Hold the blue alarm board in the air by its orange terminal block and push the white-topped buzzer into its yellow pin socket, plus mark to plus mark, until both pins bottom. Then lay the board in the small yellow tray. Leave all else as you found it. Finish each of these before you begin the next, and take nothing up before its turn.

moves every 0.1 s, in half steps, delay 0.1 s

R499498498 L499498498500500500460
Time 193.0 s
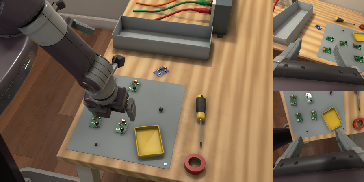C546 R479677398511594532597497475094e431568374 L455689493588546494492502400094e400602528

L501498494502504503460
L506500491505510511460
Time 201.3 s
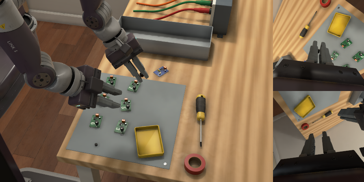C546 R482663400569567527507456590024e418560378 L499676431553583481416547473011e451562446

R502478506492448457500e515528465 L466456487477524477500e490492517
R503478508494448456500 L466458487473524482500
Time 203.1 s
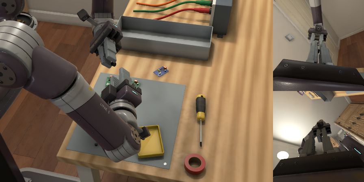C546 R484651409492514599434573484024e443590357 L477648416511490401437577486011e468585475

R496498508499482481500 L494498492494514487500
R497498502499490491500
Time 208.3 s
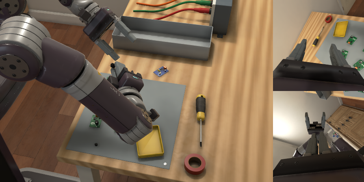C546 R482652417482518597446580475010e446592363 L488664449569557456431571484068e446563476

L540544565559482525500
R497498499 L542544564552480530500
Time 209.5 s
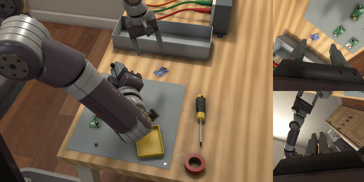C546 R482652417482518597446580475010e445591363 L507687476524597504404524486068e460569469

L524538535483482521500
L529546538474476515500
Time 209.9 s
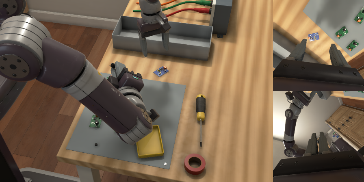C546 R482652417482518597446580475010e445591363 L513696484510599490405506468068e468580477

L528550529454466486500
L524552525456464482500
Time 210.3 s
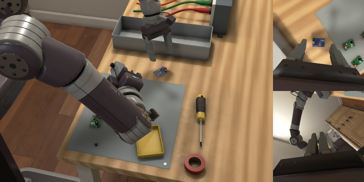C546 R482652417482518597446580475010e445591363 L519708490524589462417499445068e470597492

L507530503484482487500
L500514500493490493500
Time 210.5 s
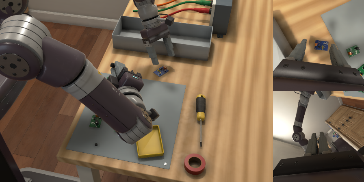C546 R482652417482518597446580475010e445591363 L521712491532584457422498438068e470604497

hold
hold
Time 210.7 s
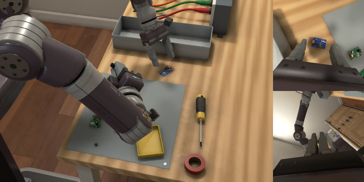C546 R482652417482518597446580475010e445592363 L521713491535583456423498436068e469607498

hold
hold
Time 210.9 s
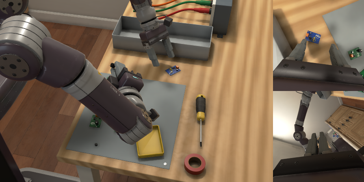C546 R482652417482518597446580475010e445592363 L521713491535583456423498436068e469607498

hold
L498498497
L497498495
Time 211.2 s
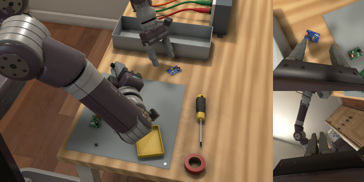C546 R482652417482518597446580475010e445592363 L521714491535583456423498436068e469607498

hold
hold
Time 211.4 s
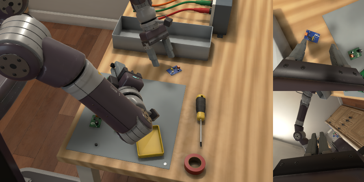C546 R482652417482518597446580475010e445592363 L521714491535583456423498436068e469607498

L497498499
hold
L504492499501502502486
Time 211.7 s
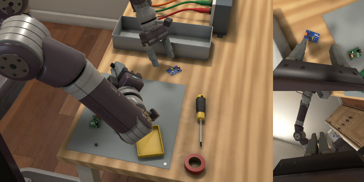C546 R482652417482518597446580475010e445592363 L521714491535583456423498436068e469607498

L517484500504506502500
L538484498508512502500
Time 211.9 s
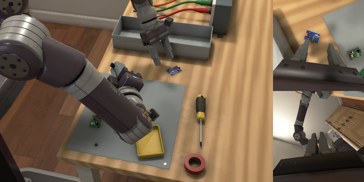C546 R482652417482518597446580475010e445592363 L522713491534583456423498437054e469607498

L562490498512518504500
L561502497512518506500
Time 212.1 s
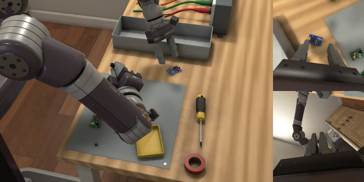C546 R482652417482518597446580475010e445592363 L527711491531585457419499441054e471607496

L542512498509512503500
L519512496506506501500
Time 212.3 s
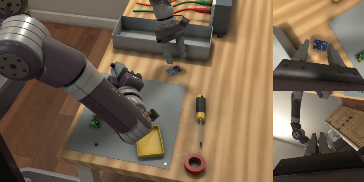C546 R482652417482518597446580475010e445591363 L534712491525588459416499446054e475611494

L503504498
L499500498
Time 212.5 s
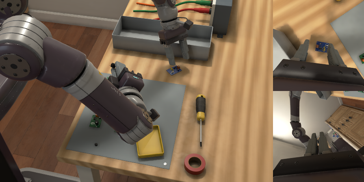C546 R482652417482518597446580475010e445591363 L535714491524588460415499448054e476614493

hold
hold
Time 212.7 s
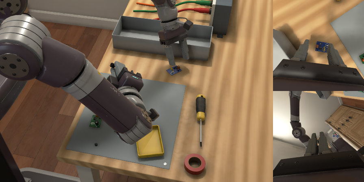C546 R482652417482518597446580475010e445591363 L535714491524588460415500448054e476615493

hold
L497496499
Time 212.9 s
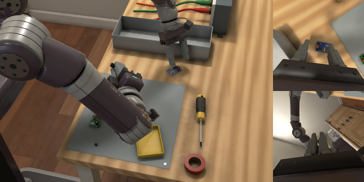C546 R482652417482518597446580475010e445591363 L536714491525588460415500448054e476615493

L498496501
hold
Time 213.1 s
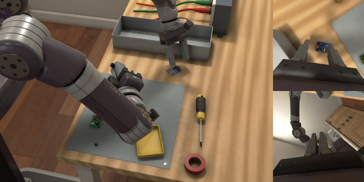C546 R482652417482518597446580475010e445591363 L536714491525588460415500448054e476615493

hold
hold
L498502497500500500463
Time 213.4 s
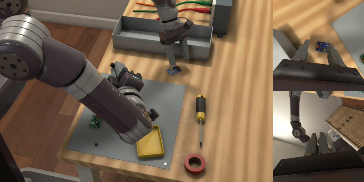C546 R482652417482518597446580475010e445591363 L536714491525588460415500448054e476615493

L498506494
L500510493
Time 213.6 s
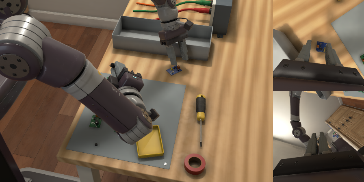C546 R482652417482518597446580475010e445591363 L536714491525588460415500448042e476615493

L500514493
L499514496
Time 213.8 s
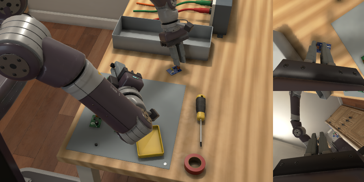C546 R482652417482518597446580475010e445591363 L536716490524588460415500448017e476617492

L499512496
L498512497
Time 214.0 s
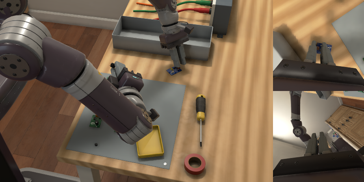C546 R482652417482518597446580475010e445591363 L536718490524588460415500448017e476618492

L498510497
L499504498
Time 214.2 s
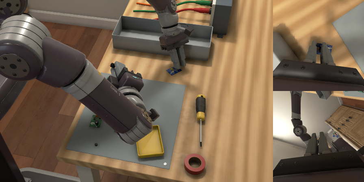C546 R482652417482518597446580475010e445591363 L536719489524588460415500448017e477620492

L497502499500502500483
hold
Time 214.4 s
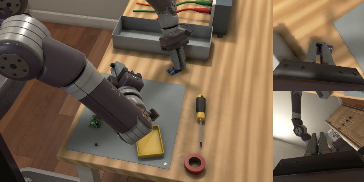C546 R482652417482518597446580475010e445591363 L536720489524588460415500448017e477621492

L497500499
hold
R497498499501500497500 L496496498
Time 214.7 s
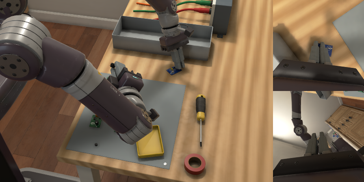C546 R482652417482518597446580475010e445591363 L536720489524588460414500448006e477621492

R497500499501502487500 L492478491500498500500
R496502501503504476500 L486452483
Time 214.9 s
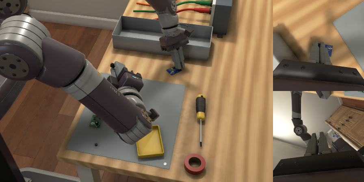C546 R482652417482518597446580475010e445591363 L536720489524588460414500448006e477621492

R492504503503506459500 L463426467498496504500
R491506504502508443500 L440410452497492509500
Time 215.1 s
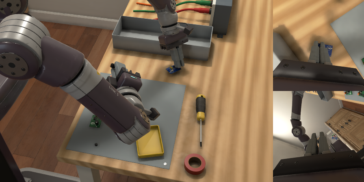C546 R482652418485518597453585477010e444591363 L535716488525588460415500447006e476615491

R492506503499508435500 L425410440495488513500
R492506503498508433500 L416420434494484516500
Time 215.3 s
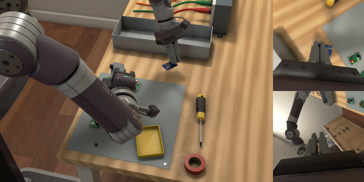C546 R481653418492519598471593479010e442589363 L529707483524588460417498444006e474602489

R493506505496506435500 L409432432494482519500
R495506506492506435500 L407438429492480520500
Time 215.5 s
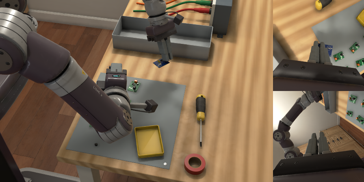C546 R481654418498521598489597479010e439587364 L523700478523589460420494441006e470590485

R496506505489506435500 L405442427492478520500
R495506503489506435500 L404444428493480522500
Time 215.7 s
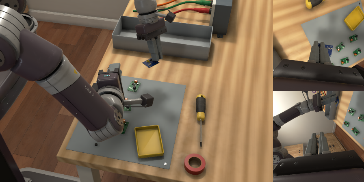C546 R481655420507523597519595476010e436586364 L511692469520589460427486433006e466581481

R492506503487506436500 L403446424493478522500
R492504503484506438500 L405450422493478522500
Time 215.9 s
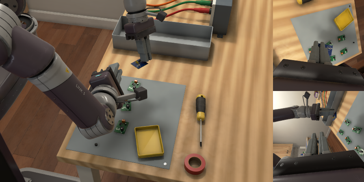C546 R480655420513524596535590473010e433585365 L503687463518590459432481429006e460572476

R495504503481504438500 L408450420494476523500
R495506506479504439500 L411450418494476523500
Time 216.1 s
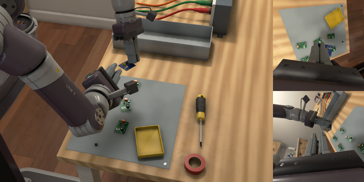C546 R480656421523524594559573466010e429584366 L491680453514590459442473423006e454566471

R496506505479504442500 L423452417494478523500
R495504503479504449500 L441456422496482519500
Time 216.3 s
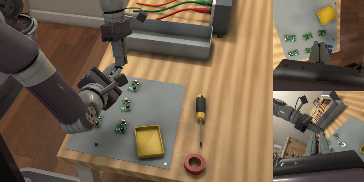C546 R480657421531525592574555461010e426584367 L481675444510590458453468418006e448559465

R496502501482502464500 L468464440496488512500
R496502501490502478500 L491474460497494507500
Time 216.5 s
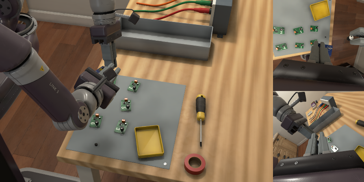C546 R479658422537525589582536456010e423584368 L475670436507591458461464415006e443555460

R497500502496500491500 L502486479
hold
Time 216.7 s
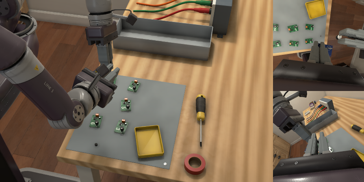C546 R479658422540526588585526454010e421584369 L474668431506590458464462415006e441553457

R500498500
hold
